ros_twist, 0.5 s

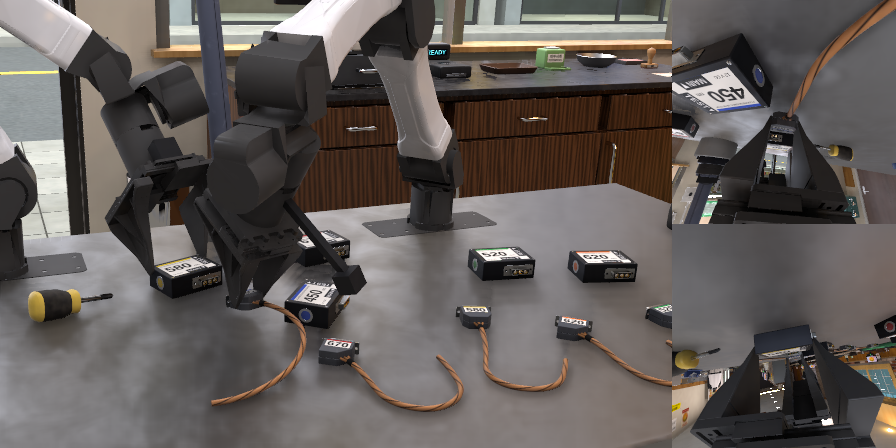R 152 -105 27, 67 25 -70, -34 94 1, 70. L 282 -53 26, -47 -21 -86, 36 -93 3, 30. Camera 1070 -301 385, -87 38 -32, 39 92 3

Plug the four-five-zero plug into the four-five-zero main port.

right_twist: {linear: {x: 0.000, y: 0.000, z: 0.000}, angular: {x: 0.00, y: 0.00, z: 0.00}}
right_gripper: {position: 0.065}
left_twist: {linear: {x: -0.034, y: -0.014, z: -0.002}, angular: {x: -0.02, y: 0.10, z: -0.04}}
left_gripper: {position: 0.025}
